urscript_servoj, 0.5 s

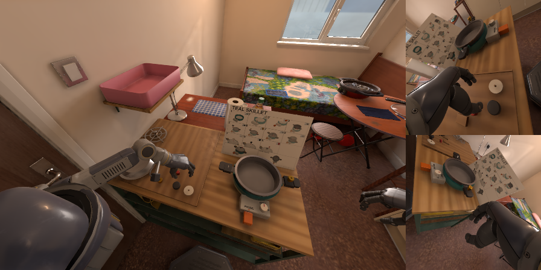R joints 83 61 -56 74 86 -97 -67, 415 -476 179, 0 0 -100, 65 76 0, 34, tips 15 22 124, 24 71 125, 6 71 125, -10 40 66, -21 39 60. L joints 83 63 -101 109 82 -57 -36, 397 211 96, 0 -1 -100, -52 85 -1, 52, tips 15 -13 124, 24 -80 125, 6 -80 125, -10 -40 66, -22 -39 60. Torso joints 609. Base. Camera 111 24 675, 69 21 -69, 30 -96 0
servoj([1.4557, 1.0601, -0.9754, 1.2984, 1.5023, -1.6944, -1.1627]) # right
rq_move(165) # right
set_thumb([0.015, 0.022, 0.124]) # right
set_index([0.024, 0.071, 0.125]) # right
set_middle([0.006, 0.071, 0.125]) # right
set_ring([-0.010, 0.040, 0.066]) # right
set_little([-0.021, 0.039, 0.060]) # right
servoj([1.4431, 1.0963, -1.7629, 1.9020, 1.4252, -0.9990, -0.6242]) # left
rq_move(116) # left
set_thumb([0.015, -0.013, 0.124]) # left
set_index([0.024, -0.080, 0.125]) # left
set_middle([0.006, -0.080, 0.125]) # left
set_ring([-0.010, -0.040, 0.066]) # left
set_little([-0.022, -0.039, 0.060]) # left
set_torso([0.609])
set_base([0.000, 0.000, 0.0000])

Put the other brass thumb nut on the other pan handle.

servoj([1.4544, 1.0606, -0.9757, 1.2974, 1.5016, -1.6938, -1.1626]) # right
servoj([1.6374, 1.1379, -1.7260, 1.6770, 1.7302, -1.2108, -1.2378]) # left
set_ring([-0.010, -0.040, 0.065]) # left
